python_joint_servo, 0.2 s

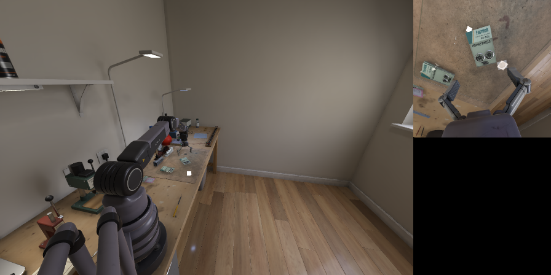R joints -48 75 46 0 59 139, 406 458 92, 0 0 -100, 100 -1 0, 92. Camera 31 -422 605, 51 78 -37, 84 -55 0
arm.servo_j([-0.844, 1.301, 0.803, 0.004, 1.036, 2.427])
arm.gripper.move(0.092)

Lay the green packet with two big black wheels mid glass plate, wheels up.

arm.servo_j([-0.844, 1.196, 0.944, 0.004, 1.003, 2.427])
